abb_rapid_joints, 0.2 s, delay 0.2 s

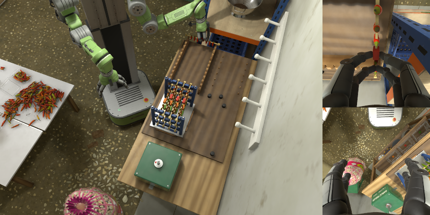R joints -11 -30 91 57 105 165 26, 441 -126 255, 0 0 -100, 0 100 0, 126, tips 18 -74 147, 18 74 147, -18 74 147, -18 -74 147. L joints 77 -13 24 103 149 119 21, 210 571 116, 23 24 -94, -72 70 0, 8, tips 18 11 146, 18 -13 146, -18 -6 144, -18 5 144. Torso joints 803. Base. Camera 1180 -143 1373, -42 17 -89, 38 92 -1
T_ROB_R: MoveAbsJ [-11.1,-29.9,91.3,56.8,104.7,165.0,25.8], vmax, fine, tool0;
T_ROB_R: g_MoveTo 126.1;
T_ROB_R: Set_thumb [18.4,-73.8,146.7];
T_ROB_R: Set_index [18.4,73.6,146.7];
T_ROB_R: Set_middle [-18.4,73.6,146.7];
T_ROB_R: Set_ring [-18.4,-73.7,146.7];
T_ROB_L: MoveAbsJ [77.0,-13.4,23.7,102.9,149.4,118.9,21.1], vmax, fine, tool0;
T_ROB_L: g_MoveTo 8.5;
T_ROB_L: Set_thumb [18.2,11.4,146.0];
T_ROB_L: Set_index [18.4,-13.1,146.1];
T_ROB_L: Set_middle [-18.4,-5.9,143.6];
T_ROB_L: Set_ring [-18.4,5.2,143.7];
Set_torso [802.8];
Set_base [0.0,0.0,0.0];

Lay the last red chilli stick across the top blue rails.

T_ROB_L: MoveAbsJ [73.9,-16.1,32.1,105.9,141.5,133.9,10.0], vmax, fine, tool0;
T_ROB_L: g_MoveTo 0.0;
T_ROB_L: Set_thumb [18.2,-2.1,140.0];
T_ROB_L: Set_index [18.4,5.8,137.0];
T_ROB_L: Set_middle [-18.4,4.9,137.9];
T_ROB_L: Set_ring [-18.4,-6.4,138.2];
Set_base [0.0,-0.2,0.0];
